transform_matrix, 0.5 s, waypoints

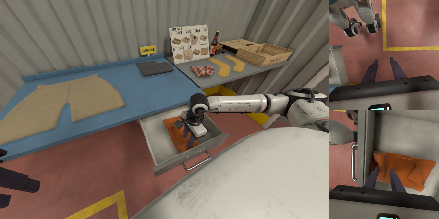R 323 -298 751, 0 0 -100, 99 -14 0, 40. L 359 238 948, 0 0 -100, 1 100 0, 45. Base. Head -32 46. Camera 139 -42 1281, 59 -37 -72, -52 -85 0
right matrix: 0.145 0.990 -0.002 0.323 0.989 -0.145 0.004 -0.298 0.004 -0.002 -1.000 0.751; gripper: 0.040
left matrix: -1.000 0.007 -0.001 0.359 0.007 1.000 -0.001 0.238 0.001 -0.001 -1.000 0.948; gripper: 0.045
base: 0.000 0.000 0.000
head: -0.552 0.799

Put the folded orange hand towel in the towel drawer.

right matrix: 0.145 0.989 -0.002 0.355 0.989 -0.145 0.003 -0.302 0.002 -0.003 -1.000 0.811; gripper: 0.039
head: -0.550 0.799
